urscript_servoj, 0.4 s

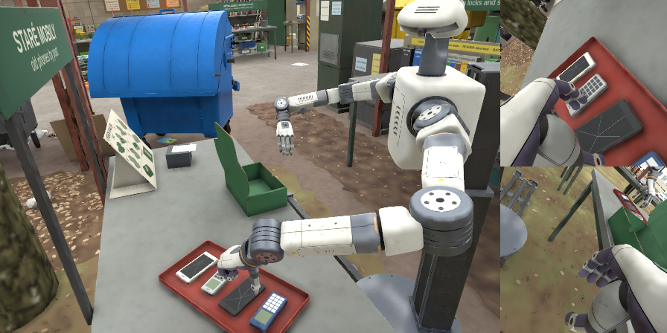R joints 58 59 -67 69 122 -86 -100, 509 -356 851, -3 14 -99, -22 96 14, 52, tips 15 13 124, 21 80 125, 4 80 126, -13 80 121, -28 83 109. L joints 52 77 -64 80 109 -46 -42, 548 492 866, 2 -1 -100, -85 53 -2, 75, tips 15 -2 124, 24 -93 125, 7 -91 125, -10 -40 66, -21 -39 60. Torso joints 681. Base. Camera 367 1088 1499, 20 -87 -45, -98 -20 -6
servoj([1.0202, 1.0244, -1.1652, 1.2085, 2.1226, -1.5071, -1.7479]) # right
rq_move(117) # right
set_thumb([0.015, 0.013, 0.124]) # right
set_index([0.021, 0.080, 0.125]) # right
set_middle([0.004, 0.080, 0.126]) # right
set_ring([-0.013, 0.080, 0.121]) # right
set_little([-0.028, 0.083, 0.109]) # right
servoj([0.9145, 1.3355, -1.1235, 1.3906, 1.8964, -0.8060, -0.7358]) # left
rq_move(56) # left
set_thumb([0.015, -0.002, 0.124]) # left
set_index([0.024, -0.093, 0.125]) # left
set_middle([0.007, -0.091, 0.125]) # left
set_ring([-0.010, -0.040, 0.066]) # left
set_little([-0.021, -0.039, 0.060]) # left
set_torso([0.681])
set_base([0.000, 0.000, 0.0000])

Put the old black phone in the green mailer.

set_little([-0.028, 0.082, 0.109]) # right
servoj([0.8380, 1.2869, -1.1309, 1.3386, 1.9208, -0.7278, -0.7996]) # left
rq_move(52) # left
set_thumb([0.015, 0.000, 0.124]) # left
set_index([0.023, -0.092, 0.125]) # left
set_middle([0.006, -0.092, 0.125]) # left
set_base([0.000, 0.000, 0.0001])
